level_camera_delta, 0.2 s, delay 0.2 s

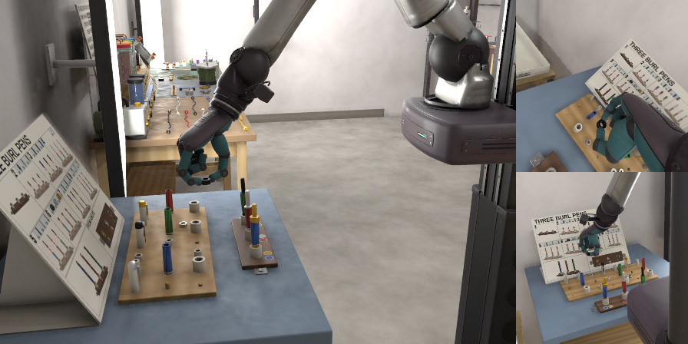R -103 342 938, 3 100 -6, -87 0 -49, 5, tips 17 32 106, 18 60 108, 7 44 68, -10 41 60, -21 41 54. Base. Camera 514, 0 32 95, 100 1 0

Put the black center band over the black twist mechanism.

R538448605500523500495t500503499i501495498m500501498r500501498l500500498 B500500500
